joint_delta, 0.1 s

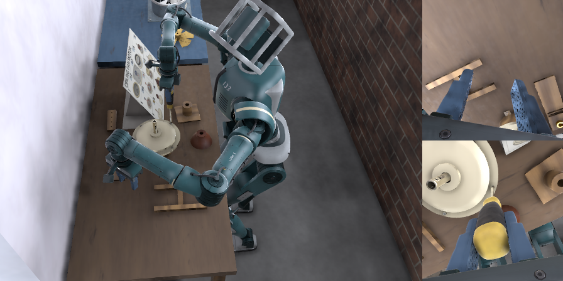R joints 104 26 -84 116 -74 95 -77, 342 -45 262, 0 1 -100, -20 -98 -1, 29. L joints 111 66 -96 92 -80 103 81, 455 391 281, 0 -1 -100, 81 -58 1, 46. Torso joints 351. Base. Camera 221 1126 1371, -3 -64 -76, -100 1 3

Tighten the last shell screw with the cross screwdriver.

R528502468500514470777471 L500499500499500501500500 B500500500
